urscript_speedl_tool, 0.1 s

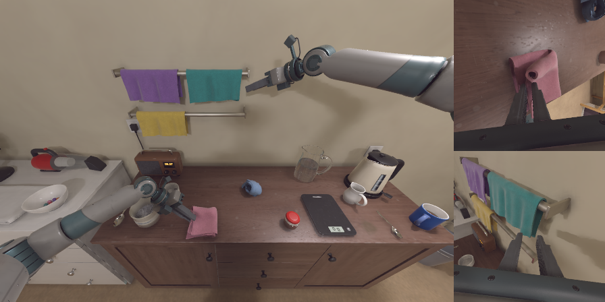R 105 149 675, -62 43 66, 73 0 68, 30. L -162 653 391, 57 82 0, 82 -57 0, 11. Base. Head 0 35. Camera 802, 0 58 82, 100 0 0

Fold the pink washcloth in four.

speedl(in_tool([0.000, 0.000, 0.000, 0.00, 0.00, 0.00]), a=5) # right
rq_move(195) # right
speedl(in_tool([0.000, 0.000, 0.000, 0.00, 0.00, 0.00]), a=5) # left
rq_move(239) # left
set_base([0.000, 0.000, 0.00])
set_head([0.00, 0.00])
